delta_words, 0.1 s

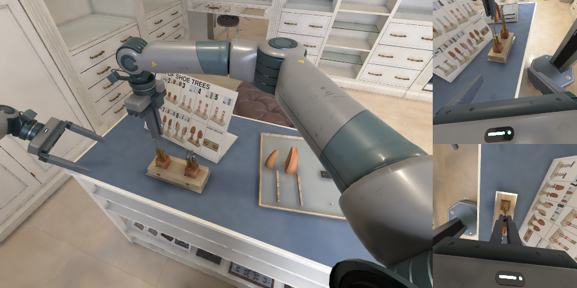R -196 471 500, 0 100 0, 35 0 94, 11. L -424 546 474, 79 62 2, 2 0 -100, 128. Base. Head -19 46. Camera 680, 0 72 69, 100 0 0

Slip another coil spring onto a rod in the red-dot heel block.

R right 1 down 5 away 1 tipnear 1 tipright 1 close 11 L right 0 tipaway 0 B500500500
